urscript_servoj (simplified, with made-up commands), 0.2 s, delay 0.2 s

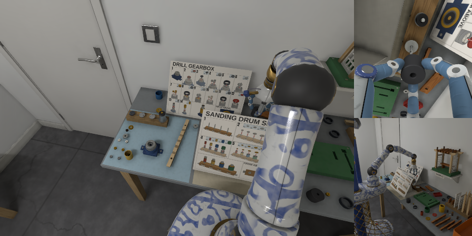R joints 0 38 -14 80 10 62 -4, 592 -86 197, 0 0 -100, 98 -20 0, 33, tips 0 -24 146, 21 12 147, -21 13 146. Torso joints 582. Base. Camera 15 166 780, 61 13 -78, 20 -98 0
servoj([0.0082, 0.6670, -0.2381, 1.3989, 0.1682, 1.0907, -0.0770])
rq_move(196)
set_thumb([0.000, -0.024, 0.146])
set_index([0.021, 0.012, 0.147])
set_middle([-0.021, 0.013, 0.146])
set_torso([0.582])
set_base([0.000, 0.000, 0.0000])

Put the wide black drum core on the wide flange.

servoj([0.0203, 0.6706, -0.2446, 1.3952, 0.1647, 1.0892, -0.0804])
rq_move(223)
set_thumb([0.000, -0.013, 0.141])
set_index([0.006, 0.003, 0.139])
set_middle([-0.008, 0.006, 0.140])
